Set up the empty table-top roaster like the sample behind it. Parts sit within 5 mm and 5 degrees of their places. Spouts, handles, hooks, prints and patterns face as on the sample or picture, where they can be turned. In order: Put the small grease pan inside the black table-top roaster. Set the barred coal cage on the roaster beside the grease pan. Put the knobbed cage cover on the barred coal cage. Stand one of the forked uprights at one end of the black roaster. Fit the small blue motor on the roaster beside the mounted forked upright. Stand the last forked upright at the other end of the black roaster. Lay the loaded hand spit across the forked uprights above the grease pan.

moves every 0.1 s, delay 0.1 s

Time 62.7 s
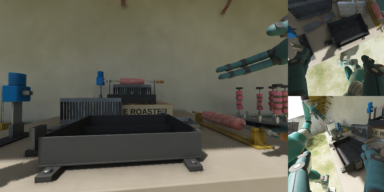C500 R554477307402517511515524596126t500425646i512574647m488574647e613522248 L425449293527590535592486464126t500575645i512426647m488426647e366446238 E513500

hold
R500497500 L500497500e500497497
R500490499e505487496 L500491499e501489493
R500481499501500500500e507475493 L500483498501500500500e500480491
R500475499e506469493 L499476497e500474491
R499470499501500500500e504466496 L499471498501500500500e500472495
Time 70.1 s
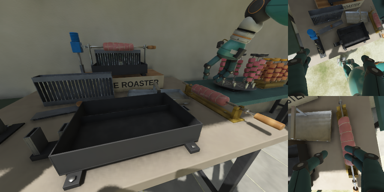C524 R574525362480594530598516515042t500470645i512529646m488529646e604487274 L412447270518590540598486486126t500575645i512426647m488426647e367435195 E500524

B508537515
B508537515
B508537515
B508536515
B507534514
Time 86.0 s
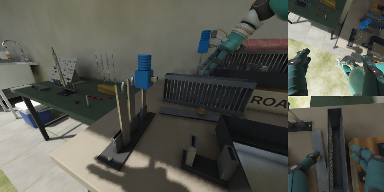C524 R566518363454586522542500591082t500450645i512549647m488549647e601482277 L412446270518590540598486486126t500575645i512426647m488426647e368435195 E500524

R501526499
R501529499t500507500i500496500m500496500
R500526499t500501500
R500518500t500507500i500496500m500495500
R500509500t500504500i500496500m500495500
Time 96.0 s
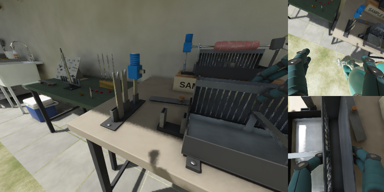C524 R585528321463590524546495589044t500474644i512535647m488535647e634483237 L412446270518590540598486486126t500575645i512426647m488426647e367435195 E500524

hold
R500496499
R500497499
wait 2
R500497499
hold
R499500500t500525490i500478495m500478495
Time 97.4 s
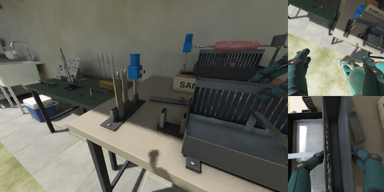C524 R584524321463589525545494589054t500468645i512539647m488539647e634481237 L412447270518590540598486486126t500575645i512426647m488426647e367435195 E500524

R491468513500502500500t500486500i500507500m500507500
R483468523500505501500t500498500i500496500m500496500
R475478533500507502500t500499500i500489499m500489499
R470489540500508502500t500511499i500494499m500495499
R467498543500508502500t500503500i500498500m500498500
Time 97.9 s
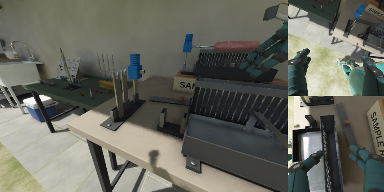C524 R578511330463589527551495586063t500459645i512540647m488540647e629479248 L412447270518590540598486486126t500575645i512426647m488426647e367435195 E500524

R467503543500508502500t500505500i500496500m500496500
R468507543500508502500t500511498i500489499m500489499
R468510542501509502500t500502500i500497500m500497500
R470517540501508502500t500510498i500492499m500492499
R472524537501507502500t500496501i500503500m500502500
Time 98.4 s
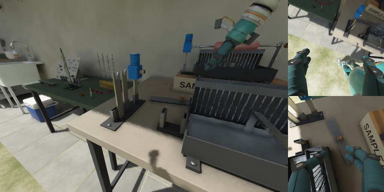C524 R560512353464588532564498577044t500470644i512531646m488531646e611484269 L412447270518590540598486486126t500575645i512426647m488426647e368435195 E500524

R478535530501506502500
R483544522501505502500i500504501m500504501e478516509
R489550514e484519504
R494548509501502500500e488520501
R497539504t500499500
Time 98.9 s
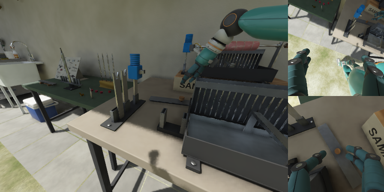C524 R548535368464586535571500571050t500466645i512534647m488533647e595494278 L412447270518590540598486486126t500575645i512426647m488426647e368435195 E500524

R499523502
R500510501
hold
hold
hold
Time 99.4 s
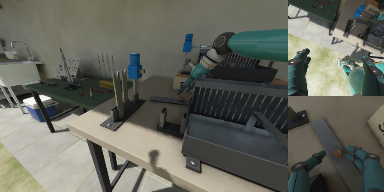C524 R547544369465586536571499570051t500466645i512534647m488534647e594496277 L412446270518590540598486486126t500575645i512426647m488426647e368435195 E500524

hold
hold
R500500500
R501501500
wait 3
R500505500t500501500i500499500m500499500
R501511500t500508499i500493499m500493499
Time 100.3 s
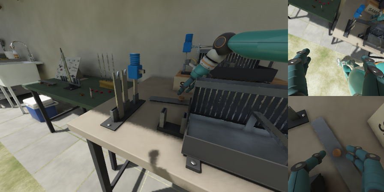C524 R548544369465586536571499570051t500466645i512534647m488534647e594496277 L412446270518590540598486486126t500575645i512426647m488426647e368435195 E500524

R501517500t500503500i500497500m500496500
R501519500t500507500i500492500m500492500
R500517500i500496500m500495500
R500513500i500495500m500495500
Rt500504500i500495500m500495500
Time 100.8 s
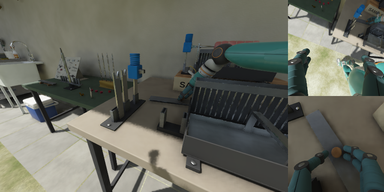C524 R548553369465586536571500570034t500474645i512526646m488525647e592500277 L412446270518590540598486486126t500575645i512426647m488426647e368435195 E500524

Rt500506499i500495499m500495499
R500500500t500517494i500487496m500487496
Rt500527488i500479492m500479492
Rt500496502i500502501m500502501
Rt500507498i500493499m500495499
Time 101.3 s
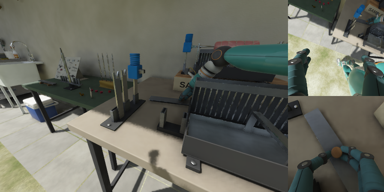C524 R548554369465586536571499570019t500482643i512519645m488517645e592501277 L412446270518590540598486486126t500575645i512426647m488426647e368435195 E500524

R500500500t500520491i500483494m500485495
Rt500531483i500475489m500476490
Rt500529484
Rt500530484i500474489m500477490
R500499500
R500493500
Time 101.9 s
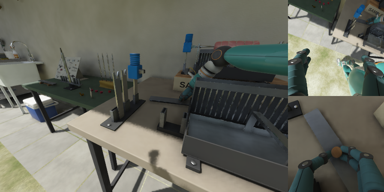C524 R548554369465586536571499570017t500483643i512519646m488516645e592501277 L412446270518590540598486486126t500575645i512426647m488426647e368435195 E500524

R501483500
R502467499500500501500
R504455496
R505450493500501500500i500472487
R507450491e517477498
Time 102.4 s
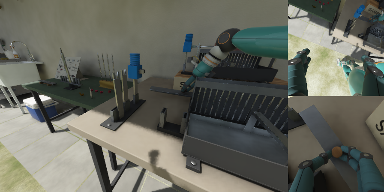C524 R549539368465586536571500570016t500484643i512519646m488516645e595496277 L412446270518590540598486486126t500575645i512426647m488426647e368435195 E500524

R512451486500502500500e522477494
R517455480e526481488
R522462473499503501500e530485482
R525468468499503500500
R527473464500503500500
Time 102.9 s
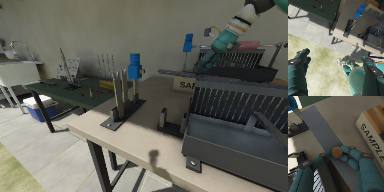C524 R558515357466586538575500566016t500484643i512519646m488515645e608485272 L412446270518590540598486486126t500575645i512426647m488426647e368435195 E500524

R528476462500504500500
R529478460500504500500
R528480460500504500500
R528482460499504500500
R528485460499503500500
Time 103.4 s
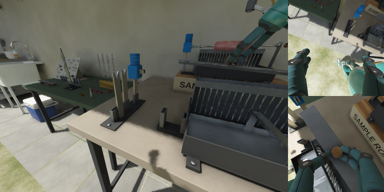C524 R575502334470586541580499560016t500484643i512519646m488515645e629476249 L412446270518590540598486486126t500575645i512426647m488426647e368435195 E500524

R526496462499503500500
R522508467500503500500
R514514479500502501500
R506515491
R501510499499500500500
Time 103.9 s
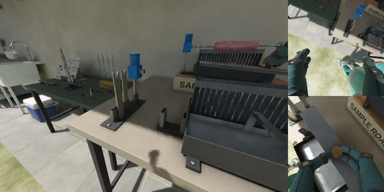C524 R585505320471586542582500557016t500484643i512519646m488515645e637469232 L412446270518590540598486486126t500575645i512426647m488426647e367435195 E500524

R500503501
hold
hold
hold
hold
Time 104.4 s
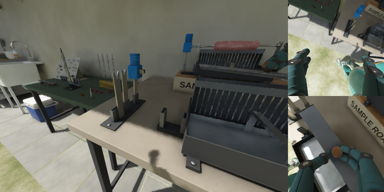C524 R585507320471587541582500557016t500484643i512519646m488515645e637470231 L412446270518590540598486486126t500575645i512426647m488426647e368435195 E500524

R500504500500502498500
R499508499499503496500
R498510499498503495500
R498508500498503496500
R499507499499502498500t500528485i500471486m500479491
R500505499500501499500
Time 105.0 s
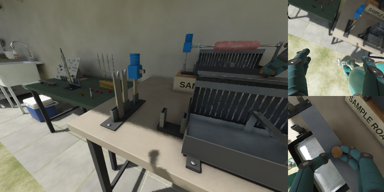C524 R584511320479589540585496553016t500484643i512519646m488515645e636471234 L412446270518590540598486486126t500575645i512426647m488426647e368435195 E500524

R501505499
R500504500
R500504500
R500504500
R500504500
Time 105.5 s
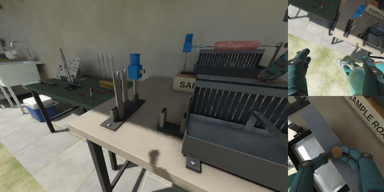C524 R584513320480589540585496552016t500484643i512519646m488515645e636472234 L412446270518590540598486486126t500575645i512426647m488426647e368435195 E500524

R500503500
R500502500
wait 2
Rt500515493i500485494m500489496
Rt500499500i500499500m500499500
Rt500499500i500501500m500501500
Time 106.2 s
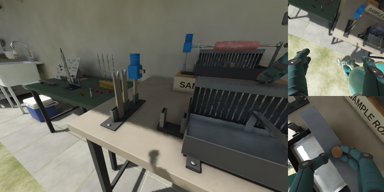C524 R584515320480589541585496552018t500483644i512520646m488516645e636473234 L412446270518590540598486486126t500575645i512426647m488426647e368435195 E500524

Rt500498500i500503500m500503500
Rt500498500i500503500m500504500
Rt500494501i500505500m500508501
Rt500492501i500505500m500508501
Ri500503500
Rt500496501
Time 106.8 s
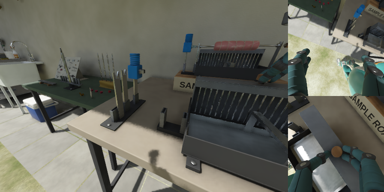C524 R584515320480589540585496552031t500476645i512525647m488523646e636473234 L412446270518590540598486486126t500575645i512426647m488426647e368435195 E500524

hold
R500497500 L503502503t500492500i500509500m500509500
R500490500 L507506507501501500500t500488500i500512500m500512500
R499481501500501500500 L515513514502502500500t500489500i500511500m500511500
R498473504501502501500e498488505 L523519523502504501500t500491500i500511500m500511500
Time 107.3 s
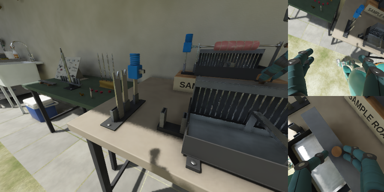C524 R584511320480589541585496552037t500472645i512527647m488526646e636471234 L415449274519589541598487485110t500564646i512437647m488437647e367435198 E500524

R497466508503505502500 L530524529502505501500t500493500i500511500m500511500
R494458513504508504500 L533527532503505501500t500494500i500511500m500511500
R492456516505510505500 L533528532503504500500t500494500i500511500m500511500
R491456518506510505500 L533526531504504500500t500494500i500511500m500511500
R492463516505509504500 L533527531504505501500t500493500i500511500m500511500
